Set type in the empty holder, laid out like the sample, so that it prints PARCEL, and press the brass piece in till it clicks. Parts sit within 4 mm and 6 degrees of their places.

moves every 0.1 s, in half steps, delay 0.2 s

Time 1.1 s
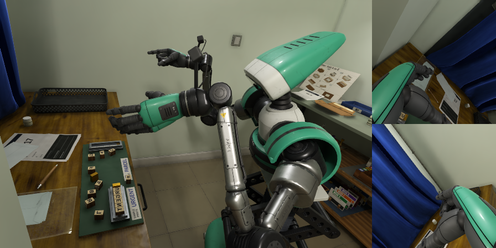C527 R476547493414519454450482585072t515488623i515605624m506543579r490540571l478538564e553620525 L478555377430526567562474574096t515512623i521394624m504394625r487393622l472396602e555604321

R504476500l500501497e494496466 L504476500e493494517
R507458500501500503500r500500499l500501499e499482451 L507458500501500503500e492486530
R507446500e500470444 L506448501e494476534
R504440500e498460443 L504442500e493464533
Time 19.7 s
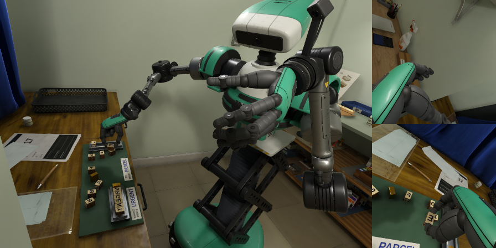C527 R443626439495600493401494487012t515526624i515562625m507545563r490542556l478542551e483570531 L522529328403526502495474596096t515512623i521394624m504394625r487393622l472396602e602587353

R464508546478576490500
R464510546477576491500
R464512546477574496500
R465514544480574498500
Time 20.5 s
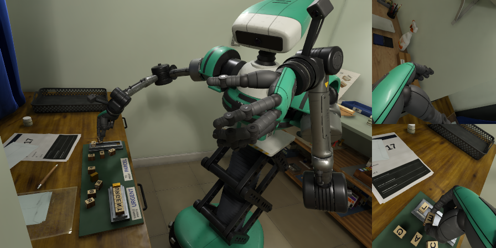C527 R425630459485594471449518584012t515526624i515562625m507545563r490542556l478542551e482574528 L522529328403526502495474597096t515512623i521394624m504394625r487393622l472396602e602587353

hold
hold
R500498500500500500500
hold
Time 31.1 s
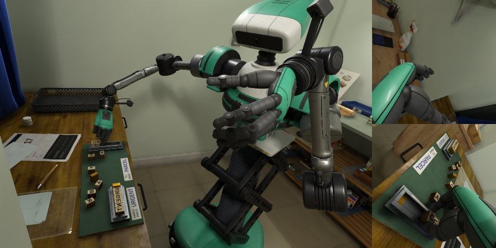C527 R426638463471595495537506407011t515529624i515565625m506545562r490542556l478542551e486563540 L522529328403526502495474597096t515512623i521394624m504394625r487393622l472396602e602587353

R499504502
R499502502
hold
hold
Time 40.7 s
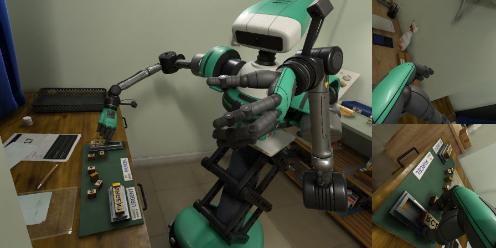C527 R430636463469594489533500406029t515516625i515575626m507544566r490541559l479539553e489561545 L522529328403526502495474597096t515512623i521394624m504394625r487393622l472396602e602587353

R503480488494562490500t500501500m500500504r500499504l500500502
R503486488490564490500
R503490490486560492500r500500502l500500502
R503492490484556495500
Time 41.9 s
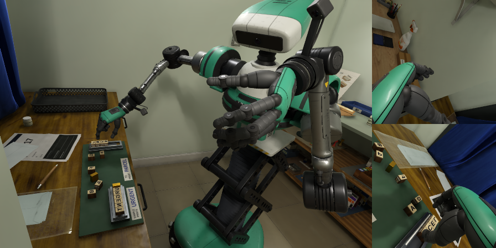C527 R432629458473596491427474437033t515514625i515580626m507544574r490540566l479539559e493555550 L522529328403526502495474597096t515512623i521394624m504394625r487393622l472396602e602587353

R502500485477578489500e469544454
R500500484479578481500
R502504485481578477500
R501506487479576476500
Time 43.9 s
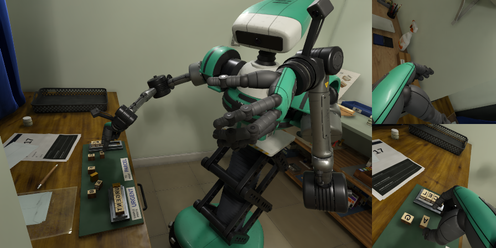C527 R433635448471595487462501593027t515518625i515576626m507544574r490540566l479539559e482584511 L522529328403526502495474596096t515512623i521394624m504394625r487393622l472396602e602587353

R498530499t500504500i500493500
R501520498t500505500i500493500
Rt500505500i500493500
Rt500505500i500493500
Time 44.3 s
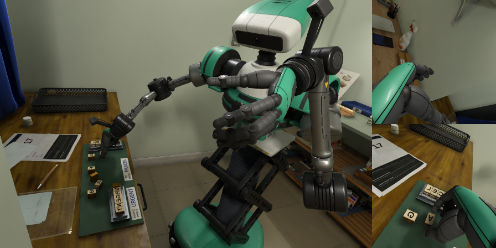C527 R432642447471595488463500593018t515522625i515568626m507544574r490540566l479539559e483587509 L522529328403526502495474596096t515512623i521394624m504394625r487393622l472396602e602587353

Rt500505500i501492500
Rt500506499i501493498
Rt501511497i502489496m500500497r500500497l500500498
R500498500t501517495i502485494
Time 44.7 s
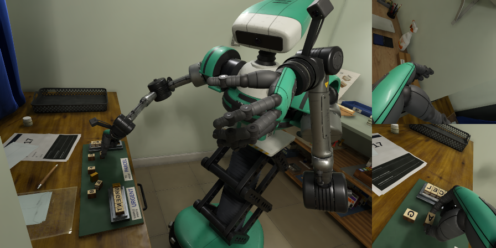C527 R432642447470595488463500593013t515525625i515563627m507544574r490540566l479539559e483587509 L522529328403526502495474597096t515512623i521394624m504394625r487393622l472396602e602587353

R500482500t501516495m500500497r500500497l501500497
R499466502500498500500t501517496i502484495m500500497r500500497e492482507
R500454504500492500500m500500497l501500497
R501452505500480500500m500500497r500500497
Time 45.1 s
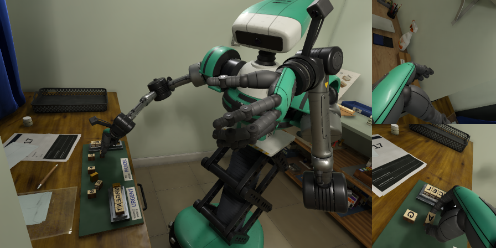C527 R432641447470595488463500593012t515526624i515562626m507544571r491540563l479539557e483587509 L522529328403526502495474596096t515512623i521394624m504394625r487393622l472396602e602587353

R501460510501458498500
R500472516503438499500i503483494m500500497r499500497l500500498
R501482519508424502500
R502486520512420507500
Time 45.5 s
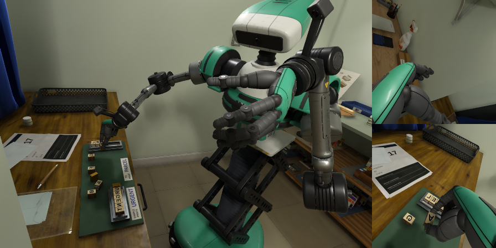C527 R432631449474595482443500582012t515526625i515562626m507544568r491540560l480539554e481581516 L522529328403526502495474596096t515512623i521394624m504394625r487393622l472396602e602587353

R503490518519420511500m500500497r500501499l500501499
R505492515523422516500
R504492514527424521500
R504492516528426523500m500501499r500501499l500501499
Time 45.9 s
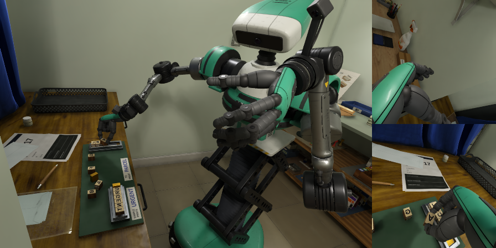C527 R432629452480596480408488537012t515526625i515562626m507544564r490540558l479540552e484572533 L522529328403526502495474597096t515512623i521394624m504394625r487393622l472396602e602587353

R504496516526426522500
R504498516526426520500
R503502518523424509500r500501499l500501499
R502502517519424499500
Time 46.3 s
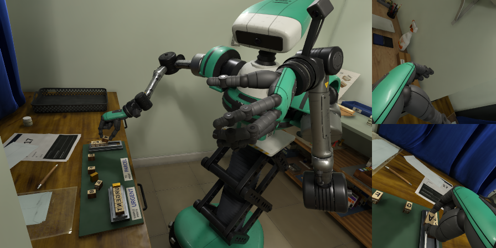C527 R433627456473595487407471480012t515526625i515562626m507545563r490541557l478541551e489562545 L522529328403526502495474597096t515512623i521394624m504394625r487393622l472396602e602587353

R498502515514438492500
R497500510510454487500r499502500
R496500507508462486500
R496500507508462486500
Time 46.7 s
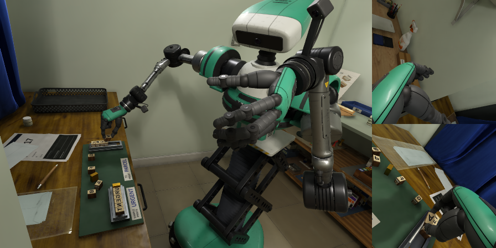C527 R434628459480597489428477435012t515526625i515562626m507545563r490542556l478542551e494553551 L522529328403526502495474597096t515512623i521394624m504394625r487393622l472396602e602587353

R496502507508462486500
R499502506508464482500
R499502506509464480500
R500502504509460480500
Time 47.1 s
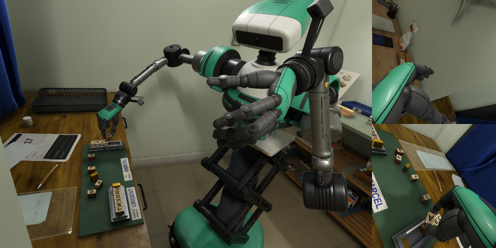C527 R433629461493599491446489416012t515526625i515562626m507545563r490543556l478542551e494553551 L522529328403526502495474597096t515512623i521394624m504394625r487393622l472396602e602587353

R497504505515450474500
R498508508519438467500e454554432
R498508508522430466500e448554410
R499508509522428471500e451546397
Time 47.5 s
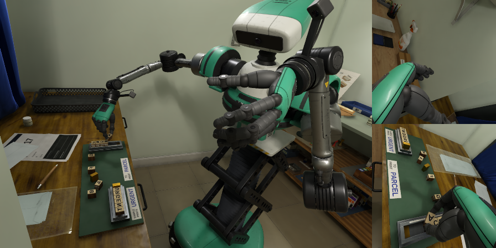C527 R433630463509600499469502405012t515526625i515562626m507545563r490543556l478542551e490559545 L522529328403526502495474597096t515512623i521394624m504394625r487393622l472396602e602587353

R502508508519434479500e461532403
R502506508516444488500
R501504505510466494500
hold
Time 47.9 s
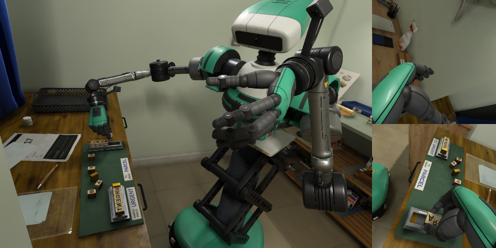C527 R434631465524594524525518405012t515526625i515562626m507545563r490543556l478542551e480569526 L522529328403526502495474596096t515512623i521394624m504394625r487393622l472396602e602587353

hold
R501500503
R502502501502500501500t502517496i502484495
R503512495506502501500
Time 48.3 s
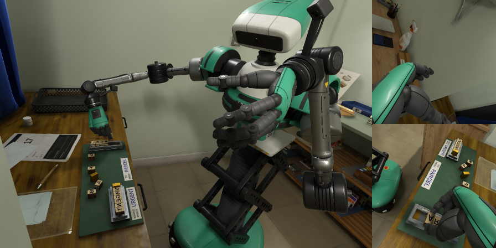C527 R434632466523593529535520409012t515526625i515562626m507545563r490543556l478542551e478570520 L522529328403526502495474597096t515512623i521394624m504394625r487393622l472396602e602587353

R505522487509504501500
R504526489
R501522494503500502500
R501512498
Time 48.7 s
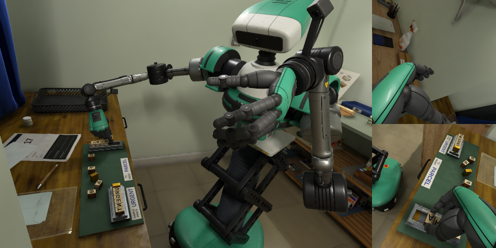C527 R435635465523592533533524409012t515527625i515562626m507545563r490543556l478542551e478571518 L522529328403526502495474596096t515512623i521394624m504394625r487393622l472396602e602587353

R502506497498500499500
R498502499490500497500
R495502501481500493500
R492504507473502491500
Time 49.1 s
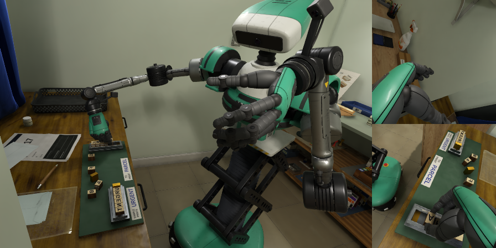C527 R435638464523592533533525409012t515527625i515562626m507545563r490543556l478542551e478572517 L522529328403526502495474597096t515512623i521394624m504394625r487393622l472396602e602587353

R492508509471500490500
R493508508479500492500
R495508504489500496500
hold
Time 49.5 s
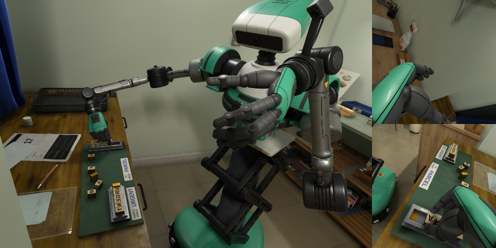C527 R433639465529595515534505406012t515526625i515562626m507545563r490543556l478542551e479574517 L522529328403526502495474597096t515512623i521394624m504394625r487393622l472396602e602587353

R499502502
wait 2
R500500500t501513497i502487496
R500498500t501505499i501495499
Rt500499500i500501500
R499498502t500499500i500501500
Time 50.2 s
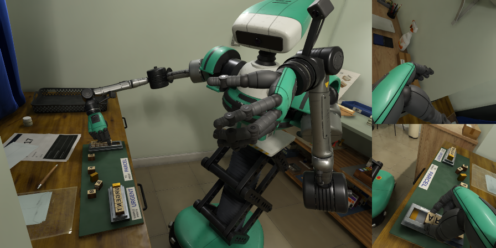C527 R433640465530595513534502406012t516526625i515562626m507545563r490543556l478542551e479575516 L522529328403526502495474596096t515512623i521394624m504394625r487393622l472396602e602587353

R500496500t500498500i500501500
R500494500t500498500i500502500
R500482496500502500500t500495499i499505499m500500501r500499501l500500501
R503470488497504501500t500492499i500511499m500498504r500498503l500498504
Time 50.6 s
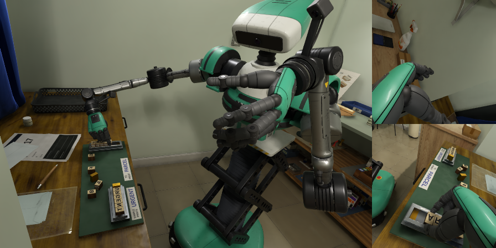C527 R433639465530595513534502406015t516525625i515564626m507545563r490543556l478542551e479575516 L522529328403526502495474596096t515512623i521394624m504394625r487393622l472396602e602587353

R506462466493508505500t500494499m499499507r501496505l501497504
R509460445490512510500t499498500r500498506l500499504
R513468422486518515500t500501500i500501500m500500506r500500504l501500502e506488529
R515478407484524519500m500500505r500501503l500500502
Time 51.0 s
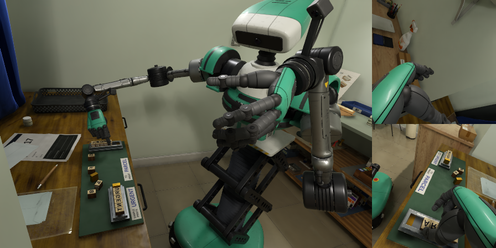C527 R433634461529595510531500405026t515517624i515574626m507544567r490541559l478540554e479574519 L522529328403526502495474597096t515512623i521394624m504394625r487393622l472396602e602587353

R515488398483526518500t500501500r500500502
R515496395484526512500m500500502r500500502l500500502
R511500393485526498500r500500502
R509504392487524486500l501500502
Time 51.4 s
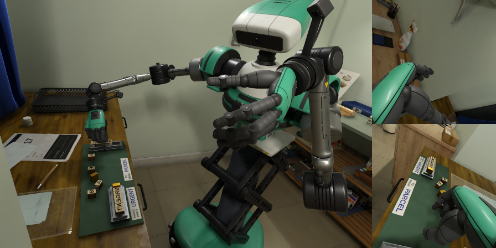C527 R436629442518598496517493402026t515518624i515575626m506544573r490541564l478539557e480573524 L522529328403526502495474597096t515512623i521394624m504394625r487393622l472396602e602587353

R507510396489522480500
R507514400490520478500e494522427
R507514416492516482500l500500501e496516435
R506514434493514489500e500514452
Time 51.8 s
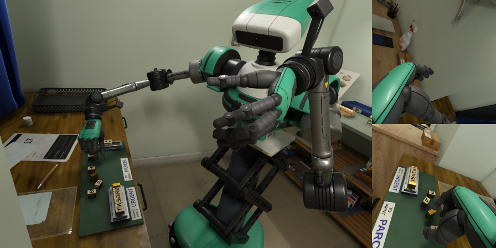C527 R438630420523596484499484401026t515518624i515575626m506544574r490541566l479539559e479578513 L522529328403526502495474596096t515512623i521394624m504394625r487393622l472396602e602587353

R505510464494508494500e501512475
hold
hold
hold
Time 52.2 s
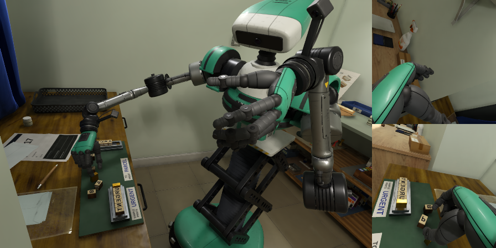C527 R440632405531592477488480403026t515518624i515575626m506544574r490541566l479539560e479581503 L522529328403526502495474596096t515512623i521394624m504394625r487393622l472396602e602587353

R500500500
hold
R503506495510502499500i500499500
R509518484525504496500t500505499i500495499m500500499r500500499l500500499
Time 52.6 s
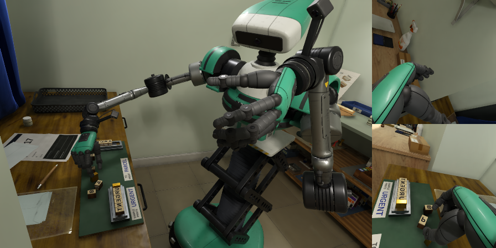C527 R440632405531592476488479403026t515518624i515575626m506544574r490541566l479539560e479581503 L522529328403526502495474597096t515512623i521394624m504394625r487393622l472396602e602587353

R512530479531504495500t500502500i500498500m499500500r500499500l501500500
R510536483525504496500t500502500i500498500m500500501
R506536490514502499500t500506499i500493499m500500499r500500499l500500499
R502530497507502500500t500500501i500499500m500500501r500501500l500499500
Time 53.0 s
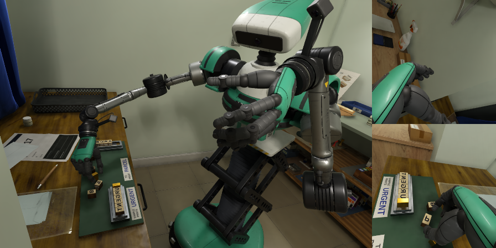C527 R442637403533594491485496401022t515521624i515572625m506543574r490540566l479539559e478579497 L522529328403526502495474596096t515512623i521394624m504394625r487393622l472396602e602587353

R500518500t500505499i500494499m500500499r500501499l500500499
R500508500t500498501i500503501m500500501r500500501l500500501
hold
hold
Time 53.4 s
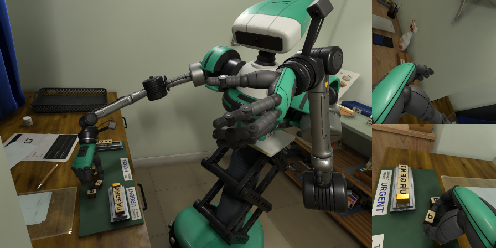C527 R442642402534594495484501401018t515523624i515569625m506543574r490541565l479539559e479580492 L522529328403526502495474597096t515512623i521394624m504394625r487393622l472396602e602587353

hold
Rt500506500i500494500
hold
Rt500506500i500493500
Rt500505500i500493500
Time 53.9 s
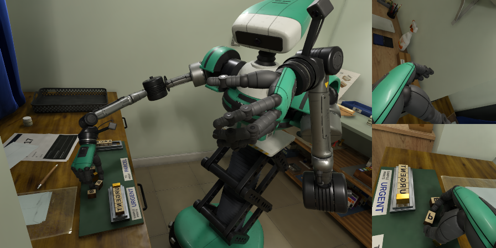C527 R442643402534594495484501401019t515523625i515570626m506543574r490540566l478539560e479581492 L522529328403526502495474597096t515512623i521394624m504394625r487393622l472396602e602587353

Rt500503499i500496499
Rt500508498i501491497m500500498r500500498l500500498
Rt501514496i502486495m500500497r500500497l501500497
Rt501515495i502486495m500500497
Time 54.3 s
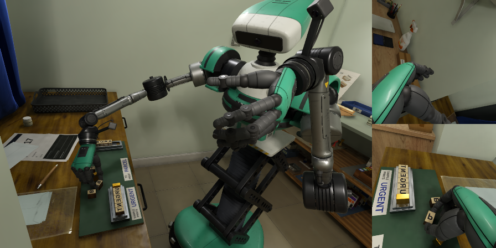C527 R442643402534594495484501401012t515527625i515565626m506543574r490540566l478539560e479580492 L522529328403526502495474596096t515512623i521394624m504394625r487393622l472396602e602587353

R502490501t501516495i502486495m500500497r500500497l501501497
R502476501i502486496m500500497r500500497
R500460504499498502500t501515496m500500497r500500497l500500498
R499450513501496503500m500500497r500500497l500500498
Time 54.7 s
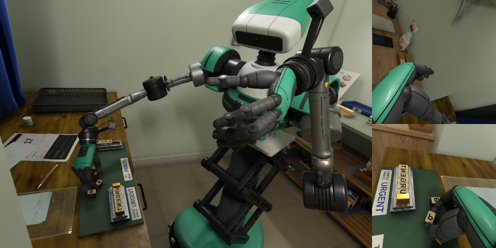C527 R442642402534594495484501401011t515528624i515564625m506544571r490540563l479539556e479580492 L522529328403526502495474596096t515512623i521394624m504394625r487393622l472396602e602587353

R500448532500492507500
R500454560502486513500i502485495m500500497r500501497l500501498
R499466585500480521500e497472589
R500478604498478527500m500500497l500501498
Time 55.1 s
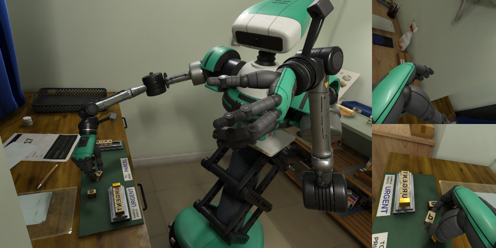C527 R442634404532595496485501401011t515528624i515564626m506544568r490540560l479540554e477577498 L522529328403526502495474596096t515512623i521394624m504394625r487393622l472396602e602587353

R500488611500476528500r499501499
R499496613504474521500
R495500613509472508500m500501499r499501499l500501499
R493504612517474491500
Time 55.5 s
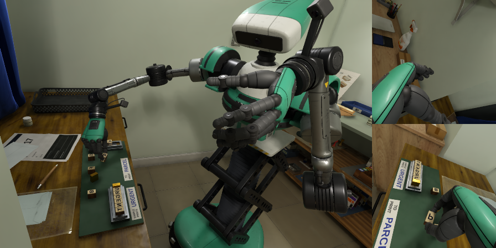C527 R441628426513599499502499400011t515528624i515564625m507544564r490541557l478541552e478571519 L522529328403526502495474597096t515512623i521394624m504394625r487393622l472396602e602587353

R490508610524476479500
R490514605527478474500
R491516594526480476500
R493518579523484481500
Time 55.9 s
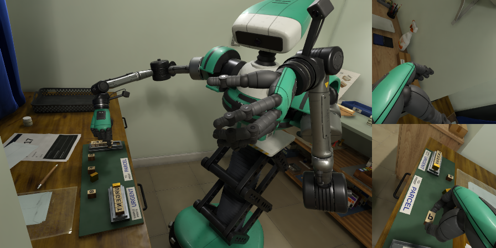C527 R440628450514598512520509403011t515528624i515564625m507545563r490542556l478542551e480568527 L522529328403526502495474597096t515512623i521394624m504394625r487393622l472396602e602587353

R497516554516488488500
R499508525
hold
hold
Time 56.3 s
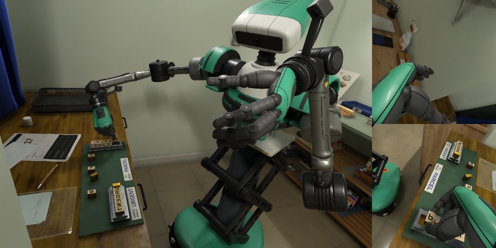C527 R438632467525593529533520408011t515528624i515564625m507545563r490542556l478542551e480569525 L522529328403526502495474597096t515512623i521394624m504394625r487393622l472396602e602587353

hold
R500512493505500499500
R498524487508500498500
R500526488507500500500e494504478
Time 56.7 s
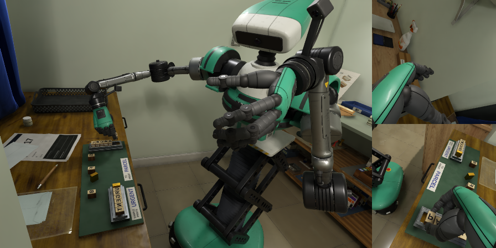C527 R438632468525592530534521408011t515528624i515564625m507545563r490542556l478542551e479569525 L522529328403526502495474597096t515512623i521394624m504394625r487393622l472396602e602587353

R500520496
R501510498
R501506498497500501500
R498504499488500497500
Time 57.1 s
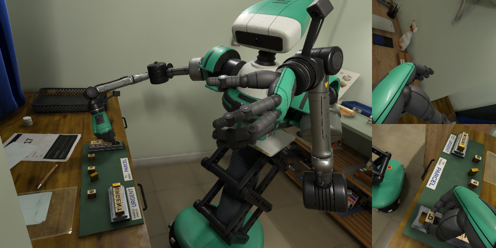C527 R438637466525590534534525409011t515528624i515564625m507545563r490542556l478542551e478570520 L522529328403526502495474596096t515512623i521394624m504394625r487393622l472396602e602587353

R494504503479500492500
R490506506474500489500
R491508508473500491500
R494508506481500493500
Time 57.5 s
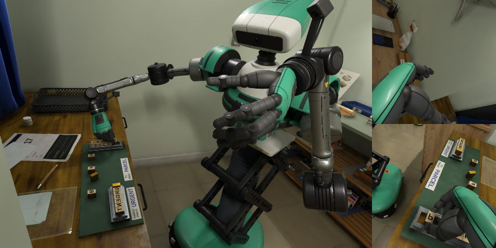C527 R438638466528593525535514407011t515528624i515564625m507545563r490542556l478542551e479571520 L522529328403526502495474597096t515512623i521394624m504394625r487393622l472396602e602587353

R497508505489500496500
hold
hold
hold
